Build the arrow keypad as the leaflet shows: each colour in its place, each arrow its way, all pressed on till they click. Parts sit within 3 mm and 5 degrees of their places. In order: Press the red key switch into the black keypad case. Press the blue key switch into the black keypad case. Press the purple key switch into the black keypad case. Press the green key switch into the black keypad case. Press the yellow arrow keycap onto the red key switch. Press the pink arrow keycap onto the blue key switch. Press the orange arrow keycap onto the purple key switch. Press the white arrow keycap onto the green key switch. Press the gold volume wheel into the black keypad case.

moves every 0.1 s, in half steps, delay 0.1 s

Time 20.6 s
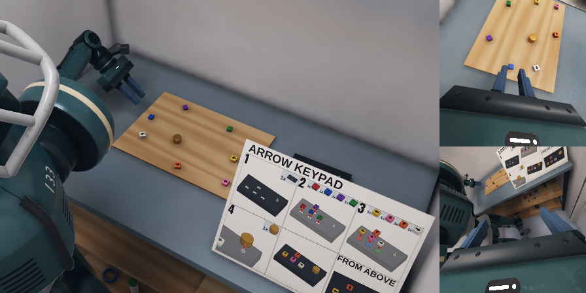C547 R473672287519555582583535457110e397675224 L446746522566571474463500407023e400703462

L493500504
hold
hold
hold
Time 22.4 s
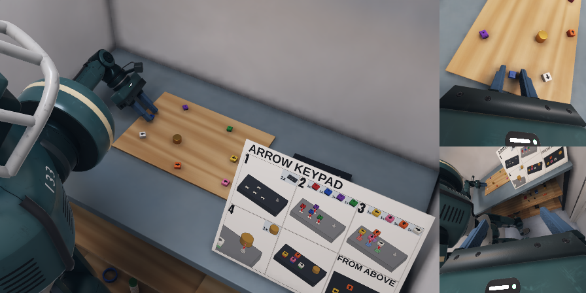C547 R473672287519555582583535457110e397675224 L455759518566571476466500406029e405710459

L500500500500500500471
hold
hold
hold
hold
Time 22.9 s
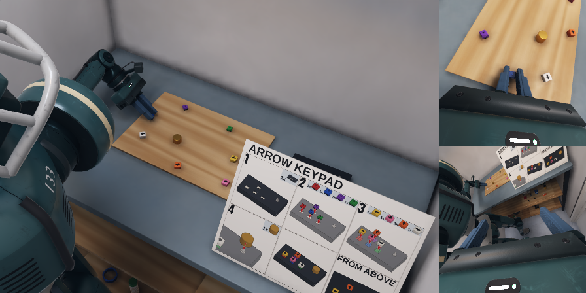C547 R473672287519555582583535457110e397675224 L455759518566571476466500406015e405710459

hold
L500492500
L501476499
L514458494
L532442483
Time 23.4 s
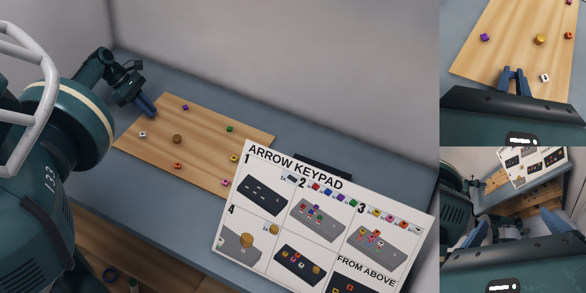C547 R473672287519555582583535457110e397675224 L455756518566571476466500406014e404709459

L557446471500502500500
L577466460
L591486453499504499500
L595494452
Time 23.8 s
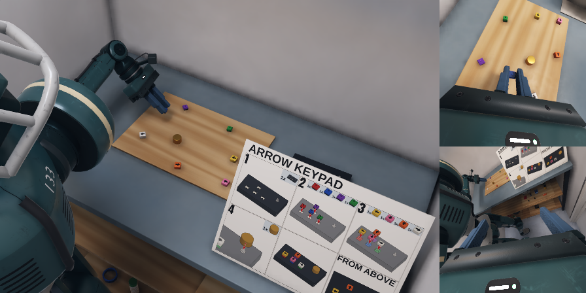C547 R473672287519555582583535457110e397675224 L469747511565572475465500406015e404711456

L595498452500504500500
L595500452
L595498452501502499500
L596498450501504499500
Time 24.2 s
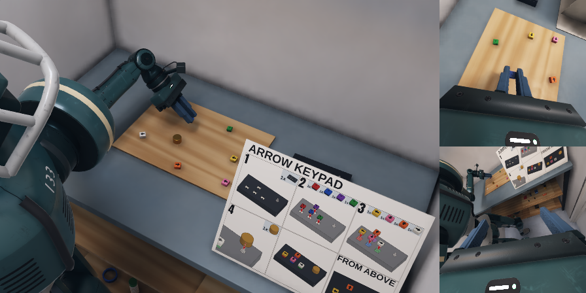C547 R473672287519555582583535457110e397675224 L489746501565571473462500407014e410716455

L596498450
L595498452500504500500
L593500451
L595498452500502500500
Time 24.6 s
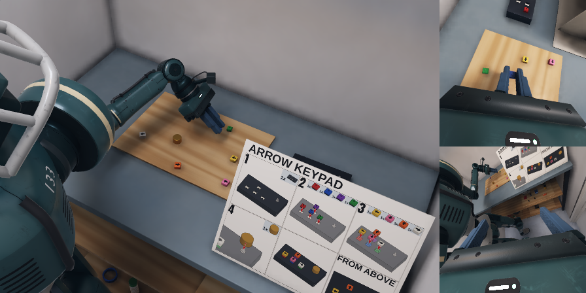C547 R473672287519555582583535457110e397675224 L509746491564571472460500408014e420719454

L595498449500504500500
L595498452
L592500452500502500500e558500505
L593498453500502500500
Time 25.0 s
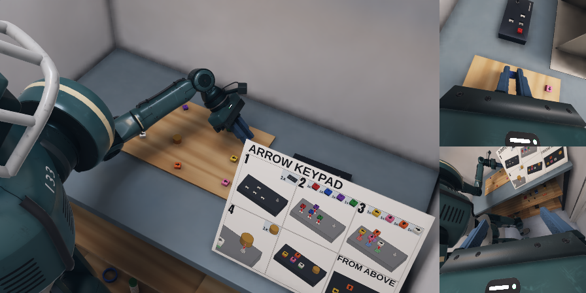C547 R473672287519555582583535457110e397675224 L529745480563571470458500409014e432721455

L592498452501504499500
L595498452
L592504452500502500500
L588510454500502500500
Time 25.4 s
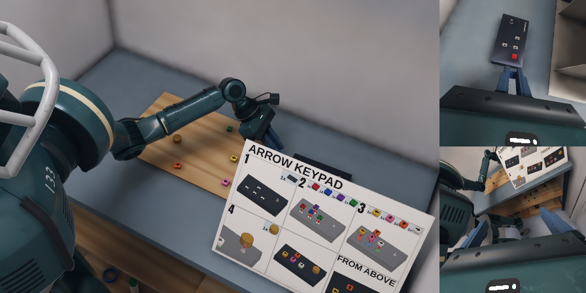C547 R473672287519555582583535457110e397675224 L549745470563571469456500410014e446720455

L577518460
L563524468
L543524478
L524516487
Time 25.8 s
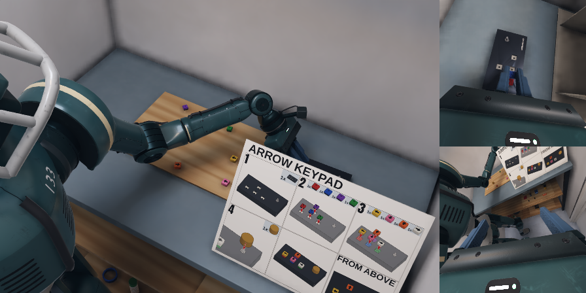C547 R473672287519555582583535457110e397675224 L565749462563571468455500411014e460718451

L511508494
L506504497
L501502499
hold
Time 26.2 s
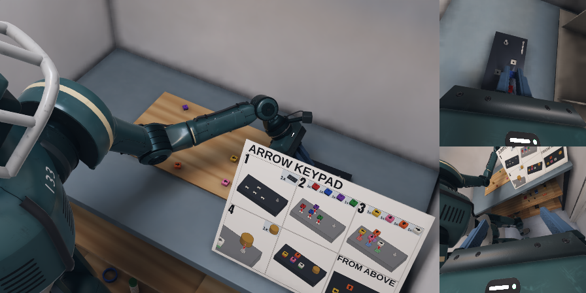C547 R473672287519555582583535457110e397675224 L567751460563571468455500411014e463717450

hold
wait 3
L503508497
L505514494
L504514496
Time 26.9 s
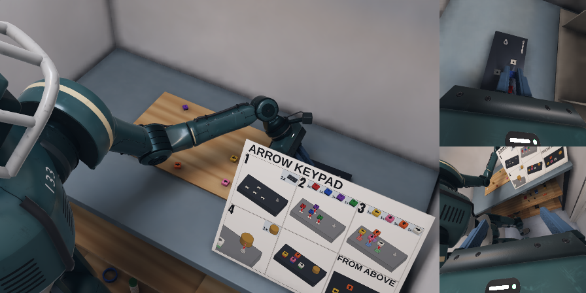C547 R473672287519555582583535457110e397675224 L568752460563571468455500411014e464718449

L503510500
L500508500
L500508500
L500510500
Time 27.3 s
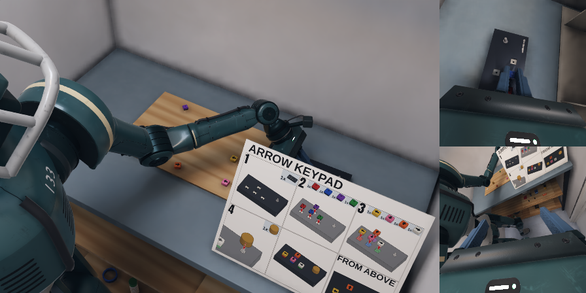C547 R473672287519555582583535457110e397675224 L568754460563571468455500411014e464718449

L500512500
L500512500
hold
hold
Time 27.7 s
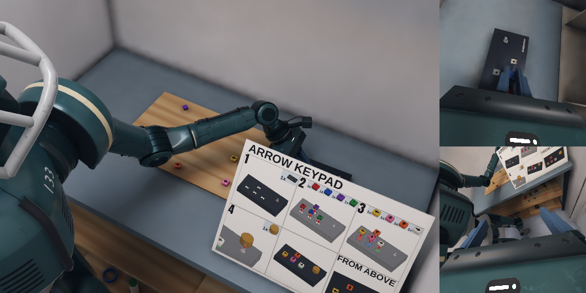C547 R473672286519554582583535457110e397675224 L568754460563571468455500411014e464718448

L501502499
L501496499
hold
L500498500
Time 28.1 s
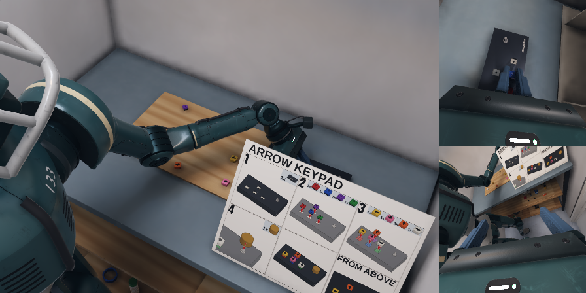C547 R473672287519555582583535457110e397675224 L568754460563571468455500411014e464718448

L500506500
L500512500
hold
hold
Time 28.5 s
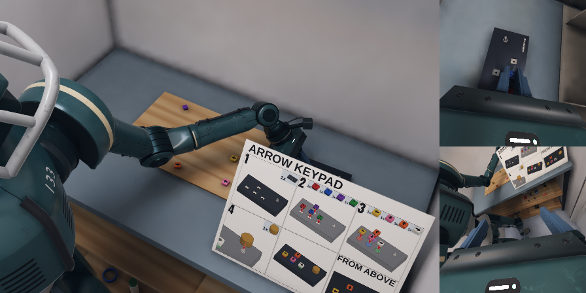C547 R473672287519555582583535457110e397675224 L568755459563571468455500411014e464718448

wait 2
L500516500
L500530500
L499540501
L497548500
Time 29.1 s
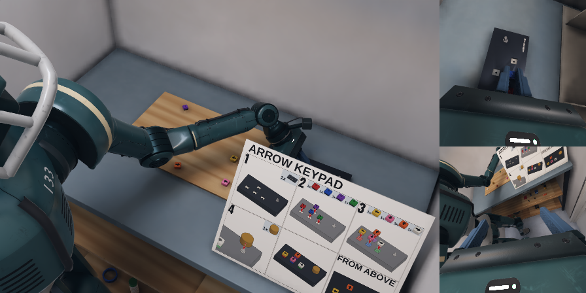C547 R472672286519554582583535457110e397675224 L568755459564570468455501411014e465718448

L497548500
L497546500
L499538499503500508500
L499526499
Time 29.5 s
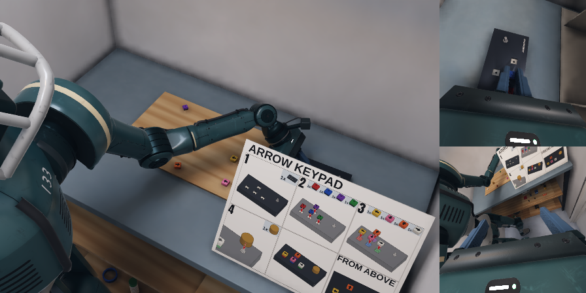C547 R472672286519554582583535457110e397675224 L569755460565568467455500411014e465718447

L499516499
L500506500
hold
L500504500
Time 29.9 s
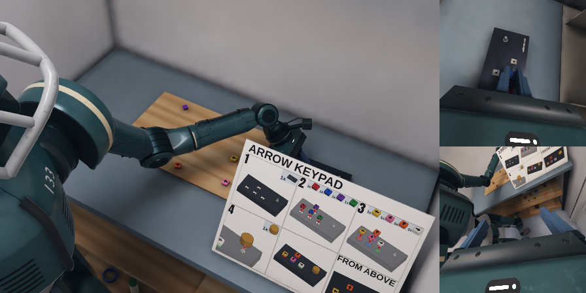C547 R473672286519555582583535457110e397675224 L569756459563570468455500411014e465718448

hold
hold
L499504501500500500510
L499504501500500500509
hold
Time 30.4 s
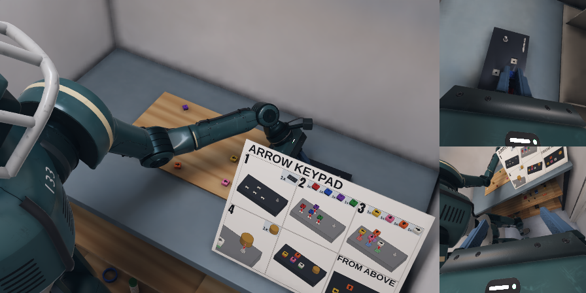C547 R473672287519555582583535457110e397675224 L569756460563571468455500411016e465718448

L498504496
L497496497
L494482500
L482464513500498500500
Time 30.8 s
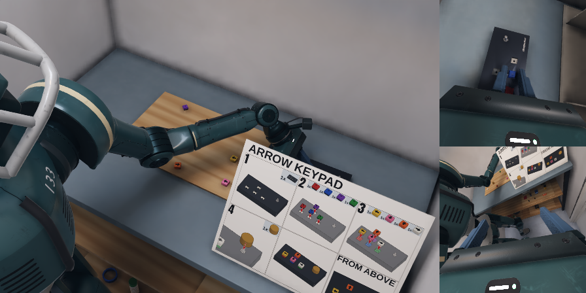C547 R473672287519555582583535457110e397675224 L568755459563571468455500411023e464718448

L460454525500494500500
L438462540500488500500e437508526
L421482552500482500500
L414496559500478500500
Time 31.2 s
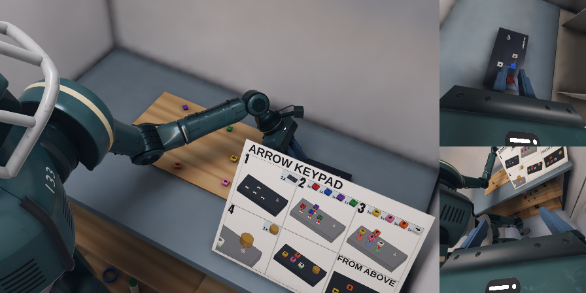C547 R473672287519555582583535457110e397675224 L560748464564571471459500409023e456719452

L413500561500478500500
L411500562499478499500
L411502559499478499500
L410502561500476500500
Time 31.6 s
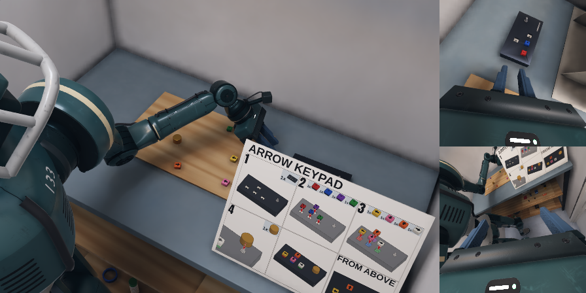C547 R473672287519555582583535457110e397675224 L542747477569571482474500403023e439722452

L413500558500476500500
L411500559500478500500
L413502561500478500500e440498488
L413500561500478500500e443496488
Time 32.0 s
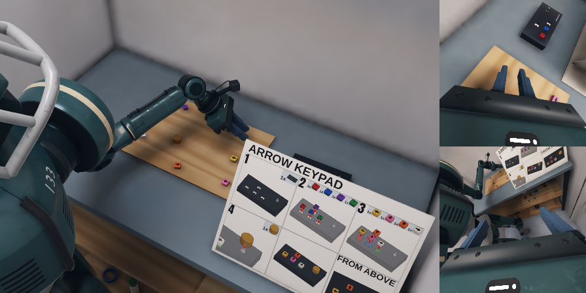C547 R473672287519555582583535457110e397675224 L522747490571570494491500400023e425724449

L413500561500476500500e449496485
L411500559501476499500e454496484
L414500559501478499500
L413500561500478500500
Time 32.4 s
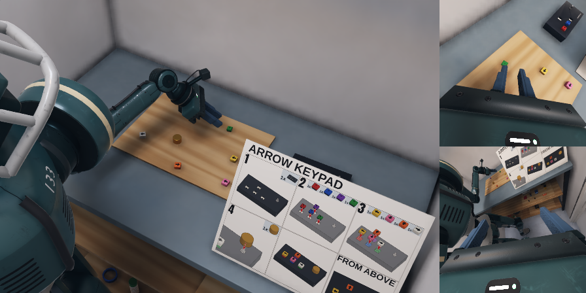C547 R473672287519555582583535457110e397675224 L504747503571570506508500400023e414723446

L411500559499476499500
L411500559499476499500
L410502561500476500500
L422500553501480499500
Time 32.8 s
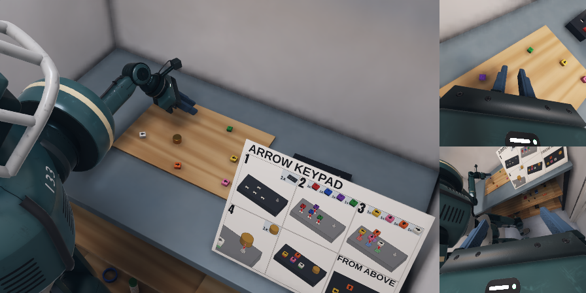C547 R473672287519555582583535457110e397675224 L485747516570569518525499403023e407722444

L435500543501484499500
L453500533501488501500
L472500521501492501500
L486500512
